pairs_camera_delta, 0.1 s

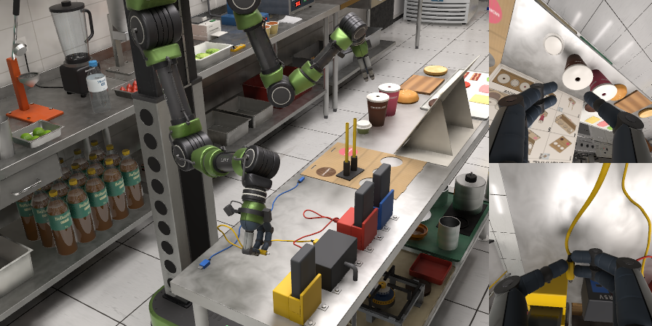R 37 230 1453, 12 91 40, 44 -41 80, 5, tips 0 -12 128, 12 9 130, -12 10 131. L 468 -338 2162, 37 79 48, 6 -54 84, 40, tips 0 29 145, 12 -28 146, -12 -28 147. Base. Camera 965, -7 -88 -47

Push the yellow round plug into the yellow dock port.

R: position x=-11 y=+51 z=-20 rotation rx=+4.1 ry=+2.1 rz=+5.1 grip=-5 thumb thumb_x=+0 thumb_y=+7 thumb_z=-4 index index_x=+0 index_y=-5 index_z=-2 middle middle_x=+0 middle_y=-6 middle_z=-4 | L: position x=+0 y=+0 z=+0 grip=+1 thumb thumb_x=+0 thumb_y=+0 thumb_z=+0 index index_x=+0 index_y=+1 index_z=+0 middle middle_x=+0 middle_y=+0 middle_z=+0 | base forward=+0 left=+0 turn_left=+0.0
